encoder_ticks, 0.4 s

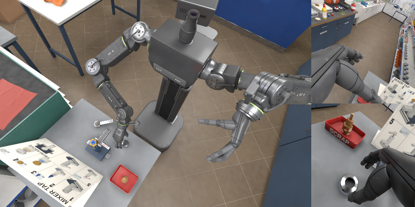R joints 50 34 -87 106 17 -62 84, 473 -40 61, -2 18 -98, 100 9 0, 64, tips 12 1 104, 20 77 106, 5 77 105, -8 34 56, -18 33 50. L joints 7 115 34 119 103 -62 116, 449 256 628, 50 -68 -54, -71 -68 21, 81, tips 13 10 103, 18 -89 104, 3 -89 105, -11 -90 102, -24 -88 86. Torso joints 813. Base. Camera 654 175 1049, -45 -18 -88, -55 83 11
2612,2437,1061,3250,2242,1348,3005,64,12,1,104,20,77,106,5,77,105,-8,34,56,-18,33,50,2131,3353,2440,3404,3216,1340,3363,81,13,10,103,18,-89,104,3,-89,105,-11,-90,102,-24,-88,86,813,0,0,2048

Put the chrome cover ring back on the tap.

2606,2437,1060,3245,2233,1356,3007,64,12,1,104,20,77,105,6,78,105,-8,34,56,-18,33,49,2131,3353,2440,3403,3217,1340,3363,81,13,10,103,18,-89,104,3,-89,105,-11,-90,102,-24,-88,86,812,0,0,2048
